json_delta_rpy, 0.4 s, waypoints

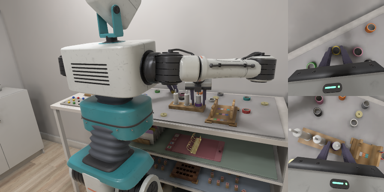R 498 -197 51, 41 11 -91, 25 -97 0, 47. L 724 47 27, 48 -13 -87, -26 -97 0, 36. Base. Camera -515 -503 476, 79 52 -33, 52 -85 -9

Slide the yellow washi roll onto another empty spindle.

{"right": {"position": {"x": 0.0, "y": 0.0, "z": 15.0}, "grip": 0.38}, "left": {"position": {"x": -6.5, "y": -3.6, "z": 9.9}, "grip": 0.26}}
